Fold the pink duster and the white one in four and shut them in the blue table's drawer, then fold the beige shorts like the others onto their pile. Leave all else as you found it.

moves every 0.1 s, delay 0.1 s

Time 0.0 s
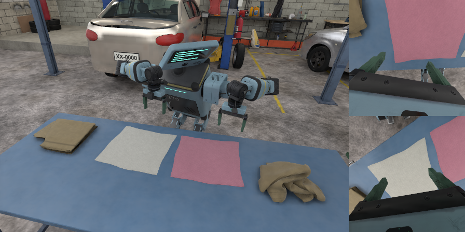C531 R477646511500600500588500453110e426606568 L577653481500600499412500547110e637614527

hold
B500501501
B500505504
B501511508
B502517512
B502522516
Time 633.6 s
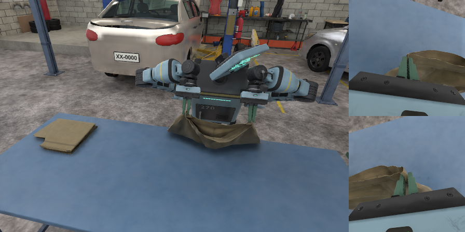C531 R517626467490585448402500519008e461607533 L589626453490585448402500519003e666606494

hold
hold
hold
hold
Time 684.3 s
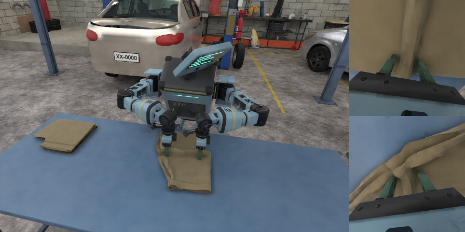C531 R497691476500600500514500599053e434635523 L539691471499600500514500599053e613639491

hold
R500503500
R500503500501500500495 L500502500501500500496
hold
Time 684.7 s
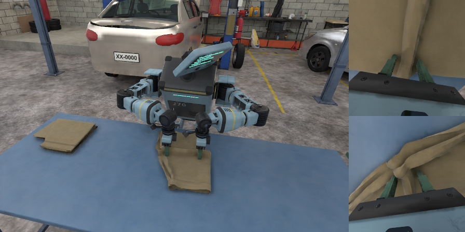C531 R497691476500600499514501599053e434635523 L539691471500600499514501599053e613639491

hold
hold
R500503500501500500496 L500503500500500500495
hold
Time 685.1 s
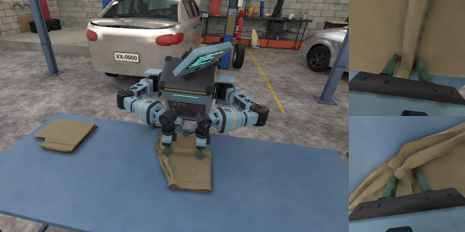C531 R497691476500600500514500599045e434635523 L539691471500600500514500599044e613639491

hold
hold
R500503501500500500496 L500502500501500500496
hold
hold
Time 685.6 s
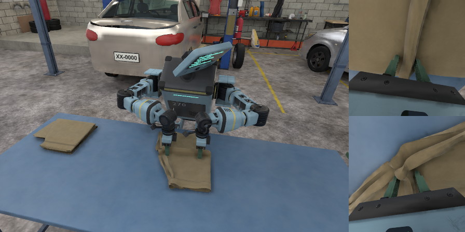C531 R497691477500600500514500599041e434635523 L539691471500600500514500599041e613639491

hold
R500503500501500500495 L500503500500500499496
hold
hold
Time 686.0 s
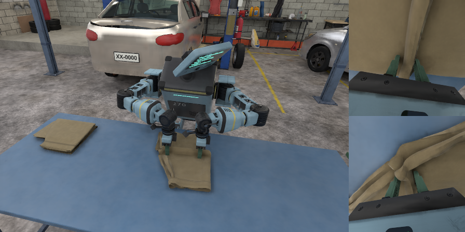C531 R497691476500600500515500599037e434635523 L539691471500600500514500599037e613639491

hold
R500503500500500500496 L500502500501500500495
hold
hold
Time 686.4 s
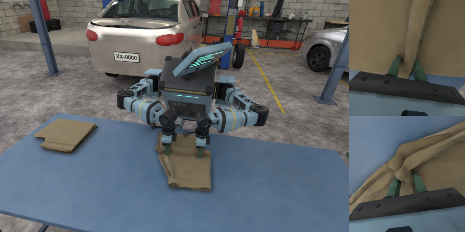C531 R497691476500600499515500599033e434635523 L539691471500600500514500599033e613639491

hold
R499503500501500500495 L501503500500500500496
hold
hold
hold
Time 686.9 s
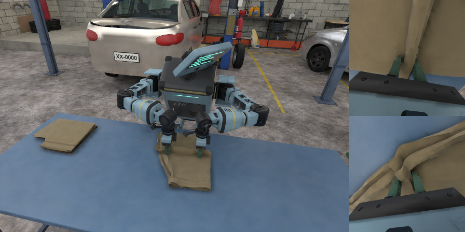C531 R497691476501600500515500599029e434635523 L539691471500600500515500599029e613639491

R500504501500499500496 L500503500501500500495
hold
hold
R500504500501500501500
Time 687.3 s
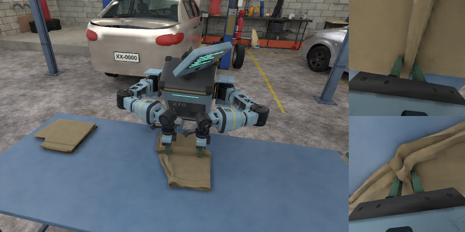C531 R497691477501600499514501599025e434635523 L539691471500600500515500599025e613639491

R500504500501500501494 L500503500500500499495
hold
hold
hold
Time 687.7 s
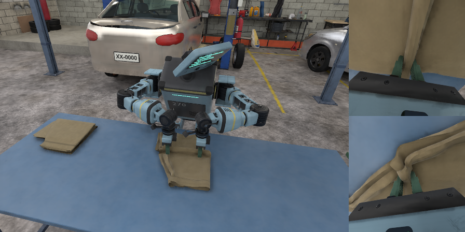C531 R497691476500600500514500599020e435635523 L539691471500600500514500599021e613639491

R499504500501500500496 L500503500501500500495
hold
hold
hold
R499504501500500500493 L501503501500500500494
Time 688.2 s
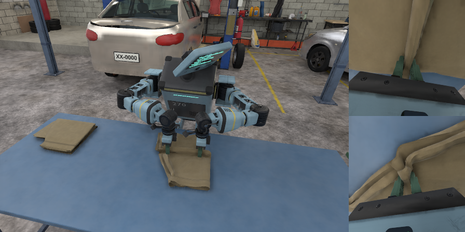C531 R497691476500600500514500599018e435635523 L539691471500600500515500599017e613639491

hold
R500504501501500500493 L500503500
R500504500501500500493
L500503500501500500493
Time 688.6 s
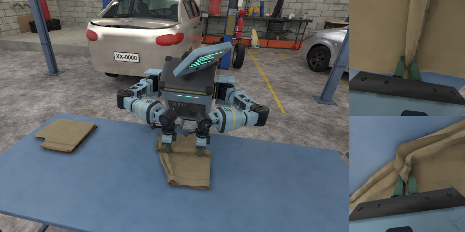C531 R497691476500600500514500599008e434635523 L539691471500600499514501599014e613639491

L500503500501500500493
L500504500500500499494
L500503500500500499494
L501503501501500500495
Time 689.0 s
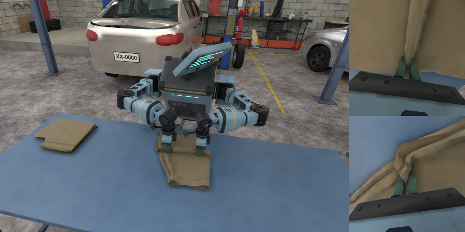C531 R497691476501600499514500599008e434635523 L539691471500600500514500599011e613639491

hold
hold
L500504500
hold
hold
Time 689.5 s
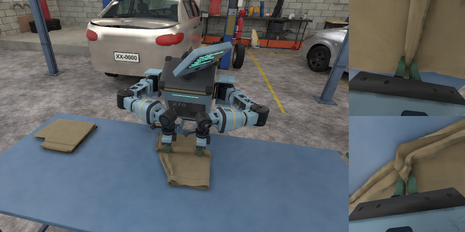C531 R497691476501600499514500599008e434635523 L539691471500600500514500599011e613639491

R499502500 L500502500
R499500500 L500499500
R499495500 L500495500
R499490500 L500490500
R500485500 L500485499
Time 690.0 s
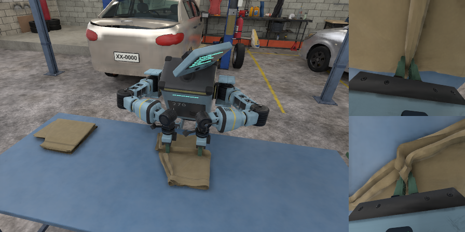C531 R497689476500600500514500599008e434634523 L539689471500600500514500599011e613638491

R500483499 L500483499
R500482499 L500482499
R500482499 L500482499e500488501
R500482499 L500482499
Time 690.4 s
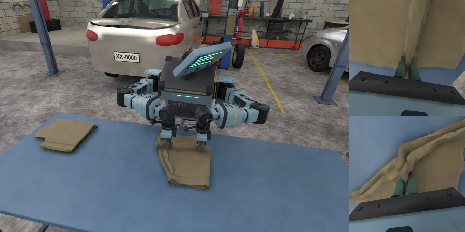C531 R497682476500600500514500599008e435631523 L539682470500600500514500599010e613636491

R499482500 L500483500
R499485500 L500484500
R499487499 L500487499
R500490499 L500491499
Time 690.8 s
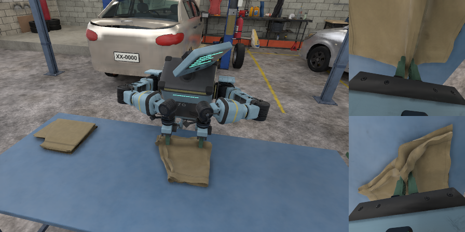C531 R496675476500600500514500599008e436627523 L539674470500600500514500599010e612631491

R500494500 L500494500
hold
hold
R500500500
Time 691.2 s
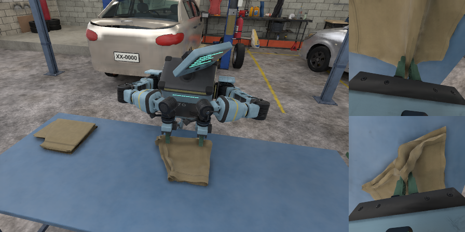C531 R496673476500600500514500599008e436626523 L538673470500600500514500599010e612631491

hold
R500499500
R499497500 L500498500499500500500
R499495499499500500500 L500494499
R498490499498500501500 L499489499498500500500
R498485498498500501500e499488504 L498485498498500500500
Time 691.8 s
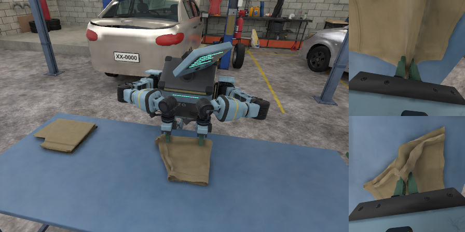C531 R496671475500600499514501599008e436625524 L538670470500600499514501599010e611629491

R497480497497500501500 L497480497497500501500
R496477495496500501500 L496477496496500501500
R495475494496500501500 L496476495496500501500
R494474493496500501500 L495475493496500501500
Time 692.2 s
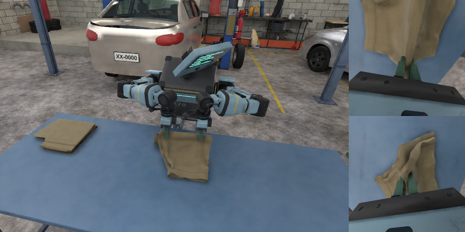C531 R495661474499600494514506599008e436619525 L537661468499600494514507599010e610625492

R494474492496500501500 L494475492496500501500
R494476492496500501500 L494476492495500501500e494484503
R494477492495500502500 L494476492495500501500
R493477491495500502500 L494477492496500501500
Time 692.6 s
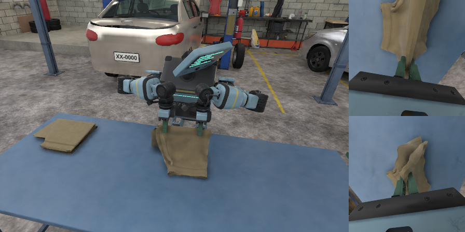C531 R493652470498599488514512598008e437615526 L535652465498599488514513598010e607620492

R493478490496500501500 L494479491496500501500
R493480490496500501500 L494479490495500501500
R493480490495500501500 L493480490495500501500
R492481490495500501500 L493481489495500501500
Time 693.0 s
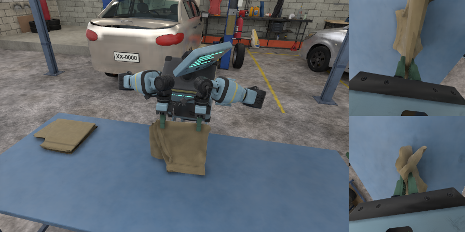C531 R490642465496598481514520597008e438610528 L532641460496598481514520597010e603614493

R492481488495500501500 L492482488495499501500
R492482487495499501500 L492482488495499501500
R491482486494499501500 L492482487494500501500
R490482485494500501500 L491482485494500501500
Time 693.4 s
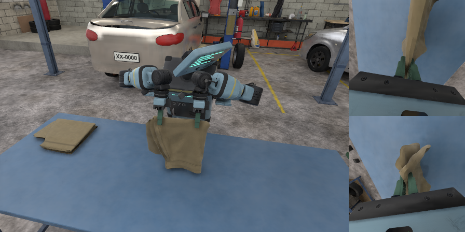C531 R486634460496596473512527596008e440607529 L529634455495596473513527595010e598611494

R490482484495500501500 L491483484495499501500
R489483482495499501500 L490483483495499501500e486488505
R489484482494499501500 L490484482494499500500
R488485481494500501500 L490484482494499500500
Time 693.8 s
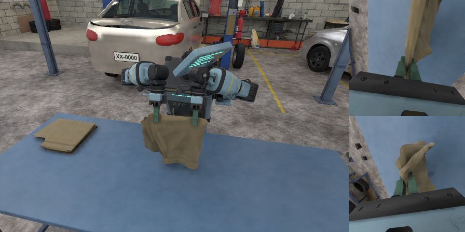C531 R482627452496594466511534593008e443604529 L525626447495594466512534593010e591606495

R488485480494500501500 L489485481494500501500
R488485479494499501500 L489486479494500501500
R488486479494499501500 L489487479494499501500
R488488480495500501500 L489488480495499501500
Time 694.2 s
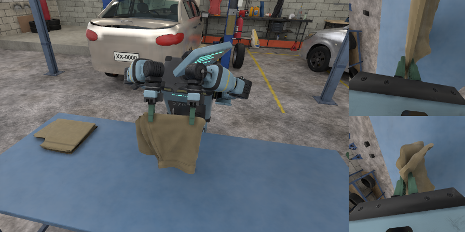C531 R478621444496591460511541591008e447603528 L521621439495591460511541591010e585604496

R489490482495500501500 L490490482495499500500
R491491485496500501500 L492492484496500500500
R494494490497500501500 L495495489497500500500
R497496494 L497497494
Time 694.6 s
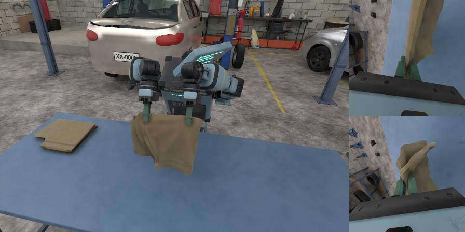C531 R475617436495589454510546588008e454603527 L517617432495589454510546588010e575603498

L499498497
hold
hold
hold
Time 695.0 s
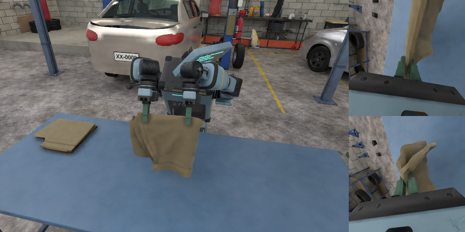C531 R474617436495589454510546588008e456603527 L516616431495588454510547588010e574603498

hold
hold
hold
hold
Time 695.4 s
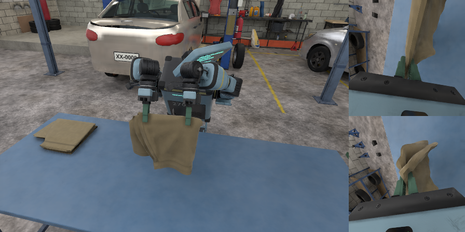C531 R474617436495589454510546588008e456603527 L517617431495588454510547588010e574603498

hold
hold
hold
hold
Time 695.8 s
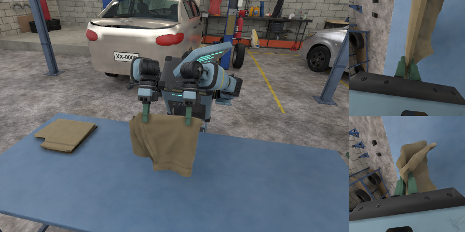C531 R474617436495589454510546588008e456603527 L517617431495588454510547588010e574603498

hold
hold
hold
hold
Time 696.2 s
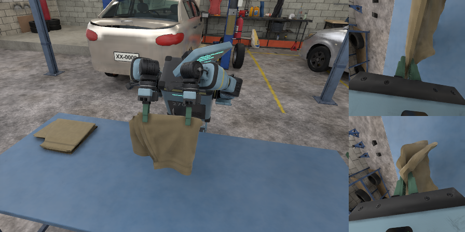C531 R474617436495589454510546588008e456603527 L517617431495588454510547588010e574603498

hold
hold
hold
hold
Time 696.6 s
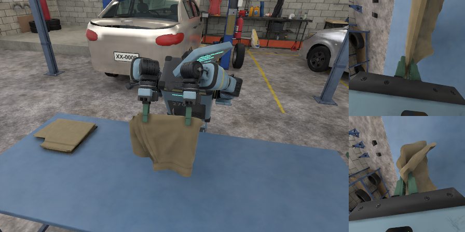C531 R474617436495589454510546588008e456603527 L517617431495588454510547588010e574603498

B500499500
B500496500
B500493499
B500491499
